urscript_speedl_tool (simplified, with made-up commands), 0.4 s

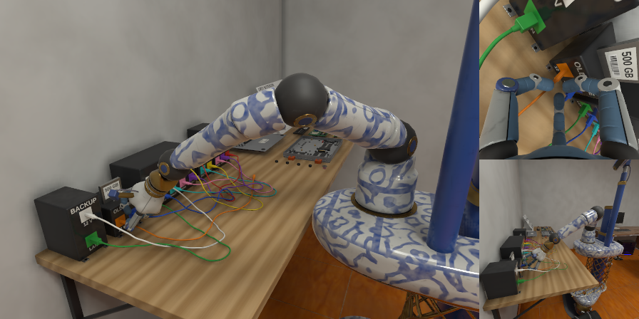R -317 434 765, -63 71 32, 7 -35 93, 17, tips 0 -18 132, 13 7 130, -15 8 132. Base. Camera 494, -1 34 94, 100 4 0

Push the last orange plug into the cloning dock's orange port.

speedl(in_tool([-0.027, 0.001, -0.100, 0.09, -0.14, 0.03]), a=5)
rq_move(210)
set_thumb([0.000, -0.013, 0.002])
set_index([0.014, 0.008, 0.004])
set_middle([-0.011, 0.006, 0.000])
set_base([-0.001, 0.000, 0.002])
